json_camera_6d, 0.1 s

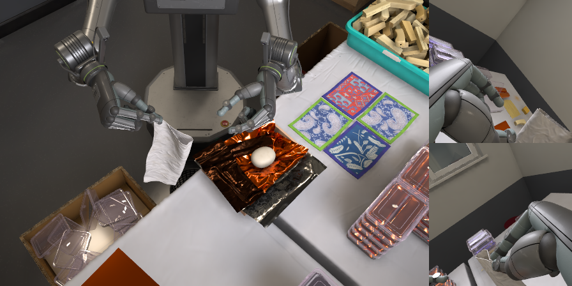R -136 -56 848, 88 36 32, -10 78 -62, 0, tips 14 50 148, 22 61 150, 8 54 74, -12 51 67, -26 49 60. L 35 -56 901, -86 50 -4, -46 -75 48, 24, tips 18 -27 148, 18 -85 149, 8 -52 89, -12 -48 78, -26 -46 71. Camera 1842, 2 -55 -84
{"right": {"position": [-0.136, -0.056, 0.848], "rotation": [0.472, -0.507, -0.721, -0.100, 0.782, -0.615], "gripper": 0.000, "thumb": [0.014, 0.050, 0.148], "index": [0.022, 0.061, 0.150], "middle": [0.008, 0.054, 0.074], "ring": [-0.012, 0.051, 0.067], "little": [-0.026, 0.049, 0.060]}, "left": {"position": [0.035, -0.056, 0.901], "rotation": [-0.214, -0.431, -0.877, -0.456, -0.750, 0.480], "gripper": 0.024, "thumb": [0.018, -0.027, 0.148], "index": [0.018, -0.085, 0.149], "middle": [0.008, -0.052, 0.089], "ring": [-0.012, -0.048, 0.078], "little": [-0.026, -0.046, 0.071]}}

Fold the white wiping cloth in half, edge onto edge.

{"right": {"position": [-0.136, -0.054, 0.848], "rotation": [0.595, -0.490, -0.637, -0.034, 0.777, -0.629], "gripper": 0.000, "thumb": [0.019, 0.065, 0.143], "index": [0.023, 0.046, 0.144], "middle": [0.008, 0.054, 0.074], "ring": [-0.012, 0.051, 0.067], "little": [-0.026, 0.049, 0.060]}, "left": {"position": [0.035, -0.056, 0.901], "rotation": [-0.214, -0.431, -0.877, -0.455, -0.750, 0.480], "gripper": 0.024, "thumb": [0.018, -0.027, 0.148], "index": [0.018, -0.084, 0.149], "middle": [0.007, -0.052, 0.088], "ring": [-0.012, -0.048, 0.079], "little": [-0.025, -0.046, 0.071]}}
